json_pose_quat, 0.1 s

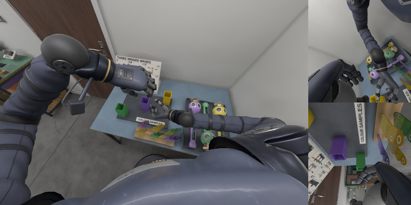R 438 -111 289, 92 37 10, -8 43 -90, 35, tips 15 21 125, 23 72 125, 6 71 125, -10 40 66, -22 39 60. L 350 -40 514, 25 -21 -95, 32 94 -13, 33, tips 15 -23 125, 21 -71 125, 4 -71 125, -12 -71 122, -28 -74 109. Base. Head -16 57. Camera 117 -19 811, 52 -15 -84, -28 -96 0
{"right": {"position": [0.438, -0.111, 0.289], "rotation": [0.691, -0.459, 0.490, -0.269], "gripper": 0.035, "thumb": [0.015, 0.021, 0.125], "index": [0.023, 0.072, 0.125], "middle": [0.006, 0.071, 0.125], "ring": [-0.010, 0.040, 0.066], "little": [-0.022, 0.039, 0.060]}, "left": {"position": [0.350, -0.040, 0.514], "rotation": [0.140, 0.153, 0.974, -0.087], "gripper": 0.033, "thumb": [0.015, -0.023, 0.125], "index": [0.021, -0.071, 0.125], "middle": [0.004, -0.071, 0.125], "ring": [-0.012, -0.071, 0.122], "little": [-0.028, -0.074, 0.109]}, "base": [0.000, 0.000, 0.000], "head": [-0.280, 0.995]}

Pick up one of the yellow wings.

{"right": {"position": [0.440, -0.119, 0.271], "rotation": [0.620, -0.438, 0.597, -0.257], "gripper": 0.036, "index": [0.024, 0.072, 0.125], "middle": [0.006, 0.072, 0.125], "ring": [-0.010, 0.040, 0.067], "little": [-0.021, 0.038, 0.060]}, "left": {"position": [0.351, -0.040, 0.514], "little": [-0.028, -0.073, 0.109]}}
